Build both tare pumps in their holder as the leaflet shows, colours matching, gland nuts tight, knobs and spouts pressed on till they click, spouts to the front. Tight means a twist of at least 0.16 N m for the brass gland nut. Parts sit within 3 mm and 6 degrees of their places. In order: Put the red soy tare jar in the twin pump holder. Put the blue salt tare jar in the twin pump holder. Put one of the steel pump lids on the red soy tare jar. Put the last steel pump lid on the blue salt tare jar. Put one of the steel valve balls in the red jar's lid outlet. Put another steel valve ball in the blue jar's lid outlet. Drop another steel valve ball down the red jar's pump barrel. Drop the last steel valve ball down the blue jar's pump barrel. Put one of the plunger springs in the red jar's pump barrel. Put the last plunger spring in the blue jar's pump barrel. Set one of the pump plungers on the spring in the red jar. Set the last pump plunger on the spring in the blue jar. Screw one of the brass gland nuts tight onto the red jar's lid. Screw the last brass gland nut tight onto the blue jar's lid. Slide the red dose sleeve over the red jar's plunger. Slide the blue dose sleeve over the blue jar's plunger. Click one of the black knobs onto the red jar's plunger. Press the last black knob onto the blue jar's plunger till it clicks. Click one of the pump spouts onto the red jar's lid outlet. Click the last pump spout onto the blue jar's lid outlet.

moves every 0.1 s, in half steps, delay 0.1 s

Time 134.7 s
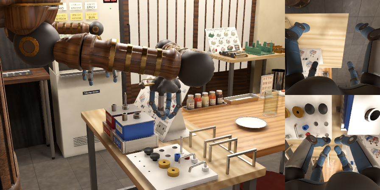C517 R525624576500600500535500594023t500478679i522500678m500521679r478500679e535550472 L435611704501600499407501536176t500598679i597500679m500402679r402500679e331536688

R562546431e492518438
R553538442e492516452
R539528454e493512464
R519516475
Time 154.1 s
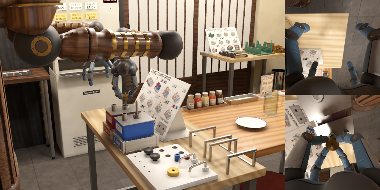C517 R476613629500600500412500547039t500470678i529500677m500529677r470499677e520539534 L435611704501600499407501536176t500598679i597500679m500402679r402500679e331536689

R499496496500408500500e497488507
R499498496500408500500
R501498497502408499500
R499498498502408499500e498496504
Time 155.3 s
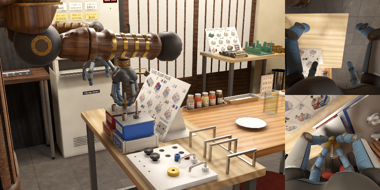C517 R476622630500600500421500438039t500470678i529500677m500529677r470499677e519541535 L435611704501600499407501536176t500598679i597500679m500402679r402500679e331536689

R499508496500516500500e495522503
R499506496500552500500i488499495m500489495e496530501
R498506497501582502500
R499504498501594502500
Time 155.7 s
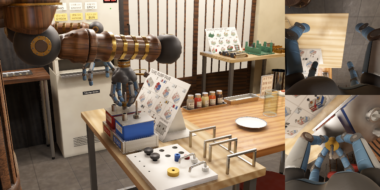C517 R476623629500600500408500460039t500470678i529499677m500529676r470498677e519546534 L435611704501600499407501536176t500598679i597500679m500402679r402500679e331536689

R499504498500596500500e495514503
R498504497500596500500
R498502497500596500500
R498498497500594500500e495514503
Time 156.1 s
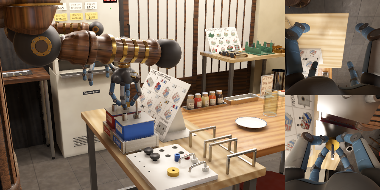C517 R476624629500600500405500531039t500470677i530499678m500529677r471498677e519550534 L435611704501600499407501536176t500598679i597500679m500402679r402500679e331536689

R498498497500594500500
R498498497500594500500
R498498497501594502500e494520502
R498498497501594502500
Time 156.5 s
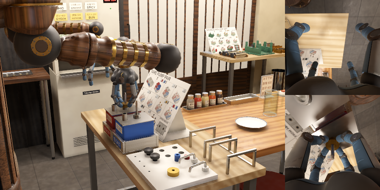C517 R476624629501600500449500586039t500470677i530497678m501529677r471499677e518553533 L435611704501600499407501536176t500598679i597500679m500402679r402500679e331536689

R496500498500596500500i487503494m498489496r512498495e494518502
R496502498500596500500
R497502499500594500500e492520503
R499502498500594500500
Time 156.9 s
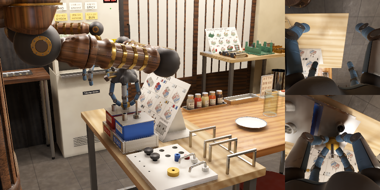C517 R476623629500600500519500598038t500470677i530498678m500529677r471498677e517557533 L435611704501600499407501536176t500598679i597500679m500402679r402500679e331536689

R498502497501594502500e492522503
R498502497501594502500m501489495
R499502498501594502500
R497502499501594502500e489524502
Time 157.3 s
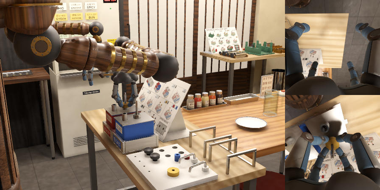C517 R476623629500600500579500562038t500471677i529499678m500529677r471498677e516562533 L435611704501600499407501536176t500598679i597500679m500402679r402500679e331536689

R497502499500594500500
R497502499500594500500
R497502499501596502500e487530502
R499502498503598501500
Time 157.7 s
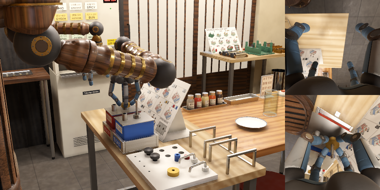C517 R476623629500600500600500494038t500471677i529499677m500529677r471499677e513568533 L435611704501600499407501536176t500598679i597500679m500402679r402500679e331536689

R499502498502598499500i486501494m501488495e487526502
R499502498500586500500
R499502498500550500500
hold
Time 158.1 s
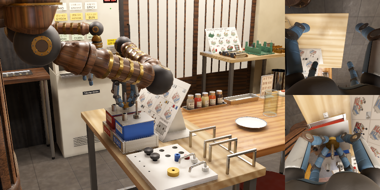C517 R476623629500600499575500434038t500471677i529499678m500529677r471499677e511573533 L435611704501600499407501536176t500598679i597500679m500402679r402500679e331536689

hold
R499498498t500508496i488502494m501489495r511499495
R499494498502496499500t500504499i494501498m501495498r505500498
R499494498503488501500t500499500i500499500m500501500r499500500
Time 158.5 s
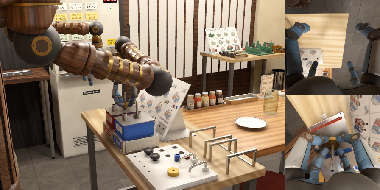C517 R476623629500600499573499432039t500471677i529499678m500529677r471499677e511573533 L435611704501600499407501536176t500598679i597500679m500402679r402500679e331536689

R499492498501476502500i501500500
R499494498500446500500t500498500i502499500m500501500r499500500e508476504
R498496497502416499500t500498500i502500500m500501500r498500500
R499498498502404499500t500498500m501501500e512470504
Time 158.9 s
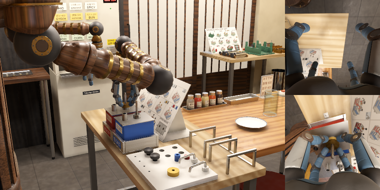C517 R476623629500600500590500457043t500469677i532499678m499532678r469498678e513569533 L435611704501600499407501536176t500598679i597500679m500402679r402500679e331536689

R499498498500404500500m501501499
R501498497500406500500e508472504
R499498496500406500500t500498500i503500500m500502500r498501500
R501498497500406500500t500497501m500503501r497501501e506474505
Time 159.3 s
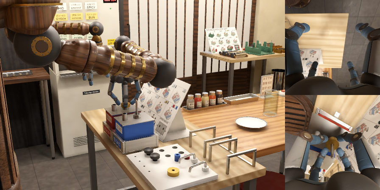C517 R476623629500600500596500529046t500467677i533499678m500533677r467499678e515563533 L435611704501600499407501536176t500598679i597500679m500402679r402500679e331536689

R499498498500406500500
R499498498500406500500t500498501i502501500e505476504
R499498496500406500500m500501501r498500501
R499498496500406500500
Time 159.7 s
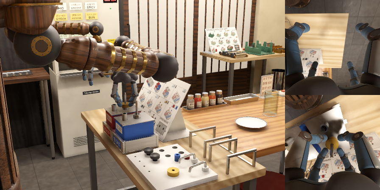C517 R476623629500600500553500585051t500464678i536500678m500536678r465499678e517558533 L435611704501600499407501536176t500598679i597500679m500402679r402500679e331536689

R499498498500406500500e503478508
R499498498500406500500t500499500
R498498497500406500500
R498498497500406500500e502480503
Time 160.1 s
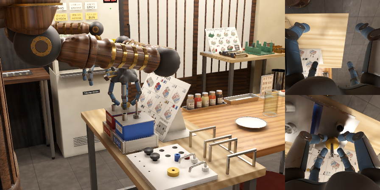C517 R476623629500600500484500599053t500464679i536500678m500536679r464499679e518554533 L435611704501600499407501536176t500598679i597500679m500402679r402500679e331536689

R498498497500404500500i501499501
R499500496500404500500
R501500497500406500500i503499502e498486508
R499498498500406500500i501500500
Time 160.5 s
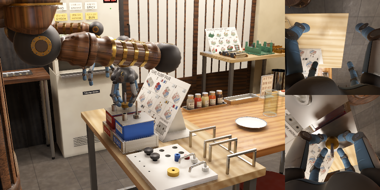C517 R476623629500600500417500555053t500463678i537500679m500536679r464499679e519550534 L435611704501600499407501536176t500598679i597500679m500402679r402500679e331536689

R498498497502406499500e500480507
R498498497502406499500
R499496498500406500500
R499498498500406500500e497490507
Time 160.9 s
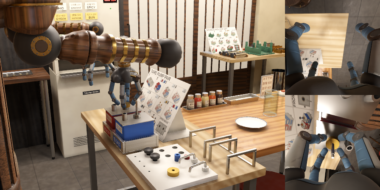C517 R476623629500600500400500495053t500463678i537500679m500536679r464499679e519547534 L435611704501600499407501536176t500598679i597500679m500402679r402500679e331536689

R501498497502406499500
R499498496502406499500m502502500e499488506
R498500494500406500500
R498498497500404500500e497490507
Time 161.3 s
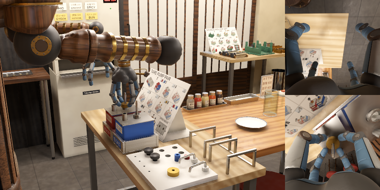C517 R476622629500600500428500430053t500463678i537500679m500536678r464499679e519544534 L435611704501600499407501536176t500598679i597500679m500402679r402500679e331536689

R499498498500404500500
R501498497502406499500e499490503
R501498497502406499500
R501500497500416500500i499500500m500499500r502501499
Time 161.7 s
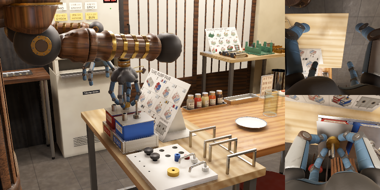C517 R476623629500600500493500400054t500463678i537500679m500537679r464499679e519542535 L435611704501600499407501536176t500598679i597500679m500402679r402500679e331536689

R498506497500438500500t500504499i494500498m500494498r507501498e496500508
R498508497500462500500t500500501i499500500m500499500r501500500
R499506496500484500500t500504499i494500498m500495498r504501499
R499502496t500499501i502500501m500502501r494502502
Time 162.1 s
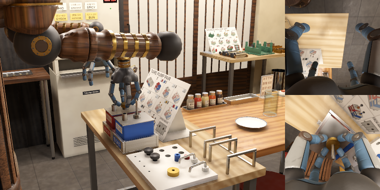C517 R476623630500600500534500406050t500465679i534500678m500534678r470498677e519541535 L435611704501600499407501536176t500598679i597500679m500402679r402500679e331536689

R499502496r493503502
R499502496502500499500t500503500i499500501m500503501r495502502
Rt500505500i496500501r496502502
Rt500505500
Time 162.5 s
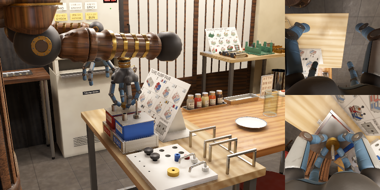C517 R476624630500600500534500406049t500467679i534500679m500536679r469498677e519542535 L435611704501600499407501536176t500598679i597500679m500402679r402500679e331536689

Rt500504500i495500500
Rt500501500i497500499m500498500r499502501
Rt500504498i492500496m500492497r505502498
Rt500508495i486500493m500485494r512502495
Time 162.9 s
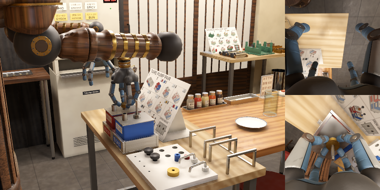C517 R476624630500600500534500406044t500471679i530500679m500534678r469498677e519542535 L435611704501600499407501536176t500598679i597500679m500402679r402500679e331536689

Rt500511494i483500491m500484493r515502493
R498500497499516498500m500486494r514502494
R498500497500552500500t500509496e496504505
R498500497500582500500m499487494r513500494
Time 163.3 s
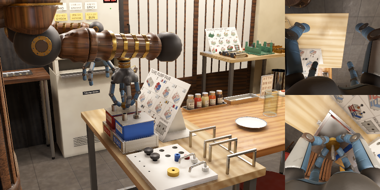C517 R476624630500600500517500402040t500473677i530499678m502532677r471500677e519542535 L435611704501600499407501536176t500598679i597500679m500402679r402500679e331536689

R498500494500594500500i483502492m498487494e496528501
R497500495500596500500r513499494
R498500497500596500500
R496500498499596498500e495514503
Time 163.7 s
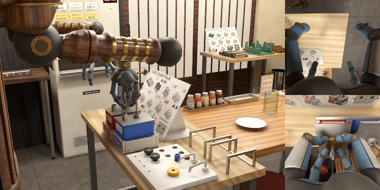C517 R476624629500600500448500414040t500473677i529499678m501532677r471499677e519547534 L435611704501600499407501536176t500598679i597500679m500402679r402500679e331536689

R496500498499596498500
R496500498500594500500
R494500499500594500500i484503492m497487495r513498494e493516504
R494500499500596500500m492488495
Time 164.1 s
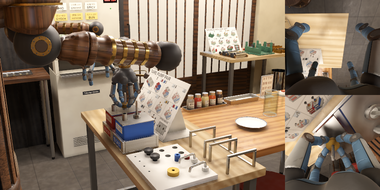C517 R476623629500600500405500469038t500473677i528499678m506530677r471500677e519550533 L435611704501600499407501536176t500598679i597500679m500402679r402500679e331536689

R496502501500596500500i485504493m490490495r514496493e493516504
R497502499500596500500m496490495
R497502499500596500500m499490496r514497494
R497500499500596500500e493516504
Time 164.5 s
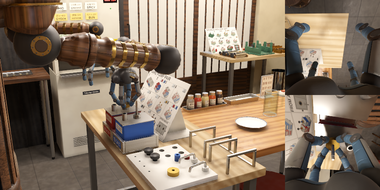C517 R476624629500600500408500540038t500473677i528500678m498530676r471498677e518554533 L435611704501600499407501536176t500598679i597500679m500402679r402500679e331536689

R497502499500596500500
R498502501500596500500
R498500501500596500500i486501493m501490496e491522504
R498502501502594499500
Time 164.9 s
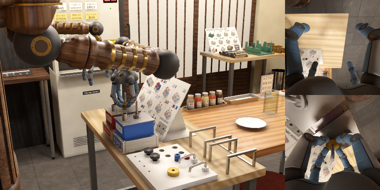C517 R476623629500600500458500591038t500472678i528499678m499530677r471498677e517558533 L435611704501600499407501536176t500598679i597500679m500402679r402500679e331536689

R498502501502594499500
R500502500502596499500e491524501
R500502500500596500500
R500502500500596500500e489524502
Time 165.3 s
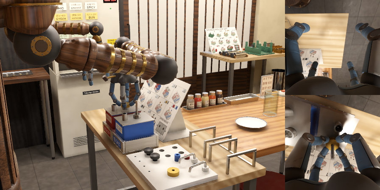C517 R476624629500600499527501596038t500472678i528499678m499529676r471497677e515563533 L435611704501600499407501536176t500598679i597500679m500402679r402500679e331536689

R500502500502598499500
R500500500502598499500i486502494m501492496r514497493e488526501
R502500499503598501500
R502500499502600499500e485530503
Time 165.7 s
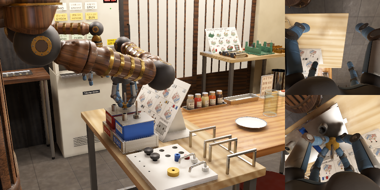C517 R476624629500600500585500553038t500472678i528499678m499530676r471497677e513569533 L435611704501600499407501536176t500598679i597500679m500402679r402500679e331536689

R501500497500600500500
R499500498500600500500e485528503
R499500498502600499500
R501500497502600499500e481530503
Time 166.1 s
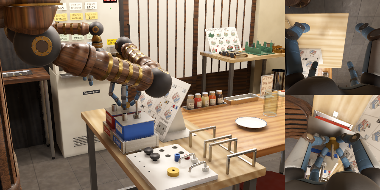C517 R476624629500600500598500479038t500472678i528500678m499530676r471497677e510576533 L435611704501600499407501536176t500598679i597500679m500402679r402500679e331536689

R499500496500598500500
R499500496499576498500
R498500497499536498500
hold
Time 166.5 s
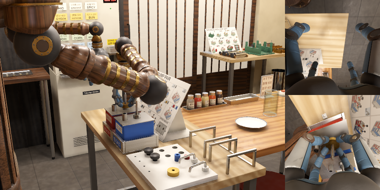C517 R476624629500600500573500432038t500473678i528500678m500530676r472497676e506581533 L435611704501600499407501536176t500598679i597500679m500402679r402500679e331536689

Ri486500494m502491496
hold
R498498497t500504498i493500497m501495498r507499497
R498494497t500501500i499500500m499500500r500500501e503490505
R499492498500494500500t500499500i501500500m500501500r499500500
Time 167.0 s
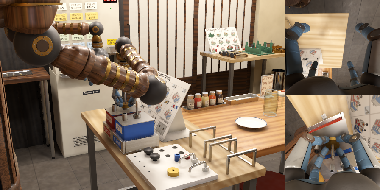C517 R476624629500600500574500432039t500472678i529500678m500531677r471497677e506580533 L435611704501600499407501536176t500598679i597500679m500402679r402500679e331536689

R499490498500486500500t500498500i501500500m500501500r498500500e509480503
R498492497500466500500t500498499i502500499m500502499r498500499e523458501
R501494497500436500500t500497500i502500500m500502500r497500500e526452499
R501498497501414502500i503500499m500503500r499500500
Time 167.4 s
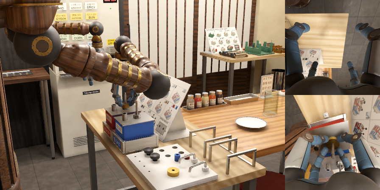C517 R476622629501600500589499455044t500469678i532500678m499533676r468497677e510573533 L435611704501600499407501536176t500598679i597500679m500402679r402500679e331536689

R499498498501406502500t500498500m500502500e513470501
R499498498500402500500t500497500i503500500m500501500r499501500
R501498497500402500500t500496501i503500501m501500501r497502501e511470505
R499498496500406500500m501501502r496502502
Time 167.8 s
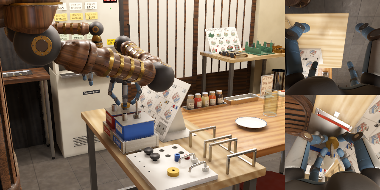C517 R476623629500600500596500527049t500466678i535500678m499535677r467498677e513567533 L435611704501600499407501536176t500598679i597500679m500402679r402500679e331536689

R501498497501406502500r497502502e509472503
R498498497501406502500t500499500m500501501
R501498497500406500500t500499500r499501500
R498498497500406500500e504476507
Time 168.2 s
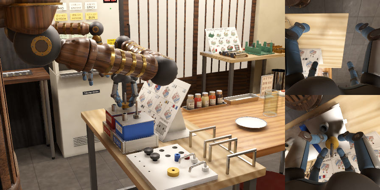C517 R476623629500600500554500584052t500464679i536500679m500536679r464500679e516562533 L435611704501600499407501536176t500598679i597500679m500402679r402500679e331536689

R499498498500406500500i501500500
R499496498500406500500e503476508
R498498497500406500500
R501498497500406500500e503478505
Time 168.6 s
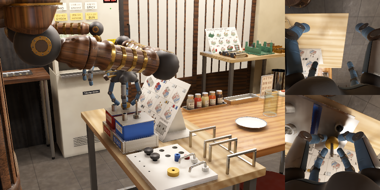C517 R476622629500600500485500599053t500463679i537500679m500536679r464500679e517557533 L435611704501600499407501536176t500598679i597500679m500402679r402500679e331536689

R499500498500406500500
R498498497500406500500
R497498495500404500500e502482503
R499498496502404499500i501499501
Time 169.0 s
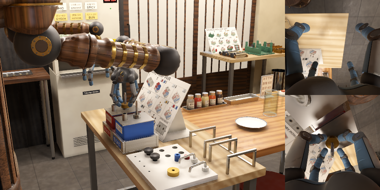C517 R476622629500600500423500564053t500463679i536500678m500536679r464500679e518552534 L435611704501600499407501536176t500598679i597500679m500402679r402500679e331536689

R501498497502406499500e500482507
R499498498500406500500
R499498498500406500500e498484508
R499498498500406500500
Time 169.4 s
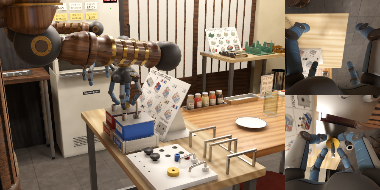C517 R476623629500600500400500497053t500463679i537500679m500536679r464500679e519549534 L435611704501600499407501536176t500598679i597500679m500402679r402500679e331536689

R501496497502406499500e501484504
R498498497500406500500
R498500497500406500500
R498500497500406500500m501502501e499488503
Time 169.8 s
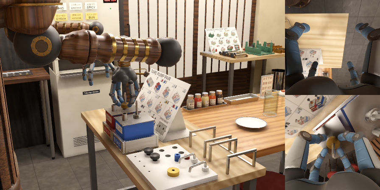C517 R476623629500600500427500432052t500463679i537499679m500536678r464500679e519546535 L435611704501600499407501536176t500598679i597500679m500402679r402500679e331536689

R501498497502406499500
R501496497502406499500m500501500
R499498496500406500500e499488506
R499498498500406500500t500501500i499501500m500499500
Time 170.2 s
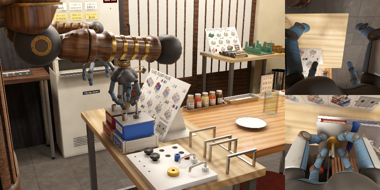C517 R476622629500600500491500400053t500463679i537499679m500537679r464500679e519543535 L435611704501600499407501536176t500598679i597500679m500402679r402500679e331536689

R499502498500422500500t500502499i496501498m500496499r503500499
R498508497500448500500t500500501i499500500m500499500r500500501
R499508496501472502500t500500501
Re498498504
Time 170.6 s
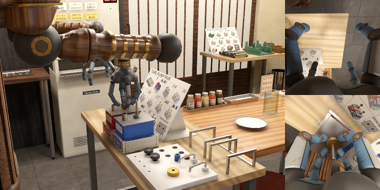C517 R476623630500600500533500406052t500464679i535500679m500536679r467496678e519543535 L435611704501600499407501536176t500598679i597500679m500402679r402500679e331536689

Rr496505501
Rt500502499i499500500m500499500r498505501
Rt500506499i495500500m500495500r503504501
hold
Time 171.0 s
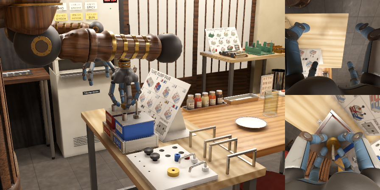C517 R476624630499600500534500406049t500466679i535500679m500535679r468496678e519543535 L435611704501600499407501536176t500598679i597500679m500402679r402500679e331536689

Rt500505500i494500500m500500499r503504501
Rt500504500i494500499m500501499r498503500
Rt500501499i496500498m500494498r503503498
Rt500505497i490500495m500486496r510503496
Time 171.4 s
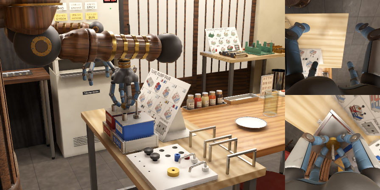C517 R476624629499600500534500406043t500471679i530500679m500534679r470497678e519543534 L435611704501600499407501536176t500598679i597500679m500402679r402500679e331536689

Rt500509495i484500492m500481493r517503493
Rt500510495i483500492m499482492r517503492
R499500498501528497500i484501492
R499500498501568497500r516503493e496504505
R499498498500590500500t500509496
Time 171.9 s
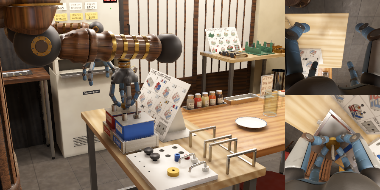C517 R476624629500600500519500402040t500472677i529499678m501532679r472497678e519543535 L435611704501600499407501536176t500598679i597500679m500402679r402500679e331536689

R499498498500594500500e497510502
R498498497500594500500
R498500497500594500500e495516503
R498500497500594500500
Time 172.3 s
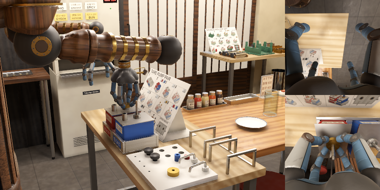C517 R476624629500600500450500414040t500472678i530499678m501532678r472497678e519546534 L435611704501600499407501536176t500598679i597500679m500402679r402500679e331536689

R496498498502594499500e497510502
R496498498500594500500
R496498498500594500500m495483492
R496500498500596500500m491485493r516502492e495514503
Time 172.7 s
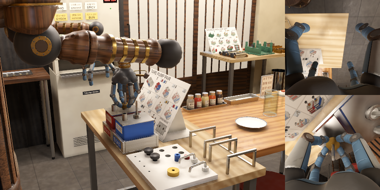C517 R476624629499600500405499468038t500472678i529498678m506529677r471497678e519549534 L435611704501600499407501536176t500598679i597500679m500402679r402500679e331536689

R496500501501596497500m490486494
R497500499501594497500
R497500499500594500500e493518504
R497500499500594500500
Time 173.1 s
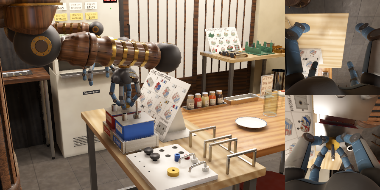C517 R476624629500600500408500539039t500471678i529500678m502530677r471494678e518552533 L435611704501600499407501536176t500598679i597500679m500402679r402500679e331536689

R498500501500594500500i486499493r516506492
R498500501500594500500e492516506
R498498501500594500500
R498500501499594498500m492486493
